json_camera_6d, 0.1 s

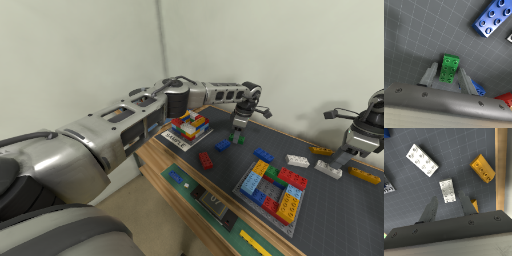R 479 106 423, 1 80 59, 74 -40 54, 48. L 203 40 578, 0 80 59, -49 52 -70, 48. Base. Camera 407, 0 -81 -59
{"right": {"position": [0.479, 0.106, 0.423], "rotation": [-0.674, -0.436, 0.596, 0.738, -0.404, 0.540], "gripper": 0.048}, "left": {"position": [0.203, 0.040, 0.578], "rotation": [0.873, 0.290, -0.392, -0.487, 0.519, -0.702], "gripper": 0.048}, "base": [0.000, 0.000, 0.000]}

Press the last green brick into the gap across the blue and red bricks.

{"right": {"position": [0.479, 0.106, 0.423], "rotation": [-0.674, -0.436, 0.596, 0.738, -0.404, 0.540], "gripper": 0.048}, "left": {"position": [0.203, 0.040, 0.578], "rotation": [0.873, 0.290, -0.392, -0.487, 0.518, -0.703], "gripper": 0.008}, "base": [0.000, 0.000, 0.000]}
